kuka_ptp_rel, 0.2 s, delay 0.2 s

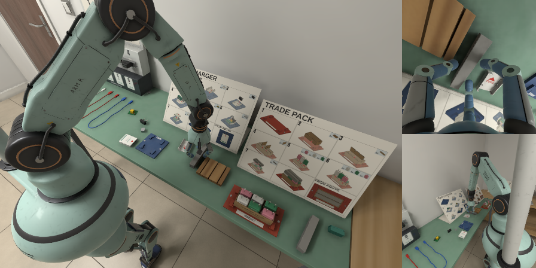R joints 32 38 116 5 24 -129, 366 -235 873, -1 1 -100, -3 100 1, 48, tips 0 -32 146, 28 16 147, -28 16 146. Torso joints 322. Base. Camera -69 -494 1537, 59 34 -73, 52 -86 2

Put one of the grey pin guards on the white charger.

PTP_REL {A1 -0.02, A2 0.24, A3 -0.07, A4 0.04, A5 -0.16, A6 -0.02}
